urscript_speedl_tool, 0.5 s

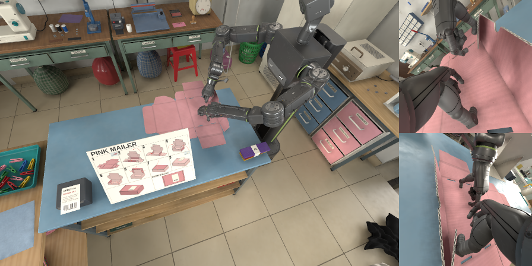R 115 914 847, 6 99 12, -50 14 -86, 25, tips 14 14 90, 13 65 91, 5 36 62, -8 34 56, -18 33 50. L 87 950 733, 0 100 0, 53 0 -85, 38, tips 13 -5 96, 13 -74 97, 6 -37 62, -9 -34 56, -18 -33 50. Base. Camera 1777, 5 84 54, 100 -6 0

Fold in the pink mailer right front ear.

speedl(in_tool([-0.004, 0.002, 0.002, 0.00, 0.00, 0.00]), a=5) # right
rq_move(177) # right
set_thumb([0.000, -0.002, 0.000]) # right
set_index([0.000, 0.000, 0.000]) # right
set_middle([0.000, 0.000, 0.000]) # right
set_ring([0.000, 0.000, 0.000]) # right
set_little([0.000, 0.000, 0.000]) # right
speedl(in_tool([0.000, 0.000, 0.000, 0.00, 0.00, 0.00]), a=5) # left
rq_move(133) # left
set_thumb([0.000, 0.002, -0.002]) # left
set_index([0.000, 0.000, 0.000]) # left
set_middle([0.000, 0.000, 0.000]) # left
set_ring([0.000, 0.000, 0.000]) # left
set_little([0.000, 0.000, 0.000]) # left
set_base([0.000, 0.000, 0.000])
